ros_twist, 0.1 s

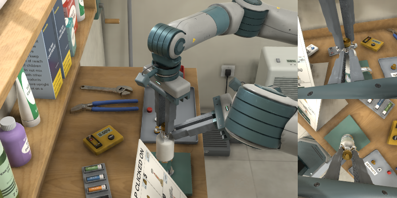R 677 62 1047, 0 0 -100, 77 -64 0, 24. L 645 55 1018, 89 16 -42, 18 -98 0, 10. Base. Camera 554 853 1775, 16 -76 -62, -98 -20 -1

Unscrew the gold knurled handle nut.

right_twist: {linear: {x: -0.004, y: 0.001, z: 0.000}, angular: {x: 0.00, y: -0.03, z: 0.00}}
right_gripper: {position: 0.000}
left_twist: {linear: {x: 0.000, y: 0.000, z: 0.000}, angular: {x: 0.00, y: 0.00, z: 0.00}}
left_gripper: {position: 0.000}
cmd_vel: {linear: {x: 0.000, y: 0.000}, angular: {z: 0.00}}
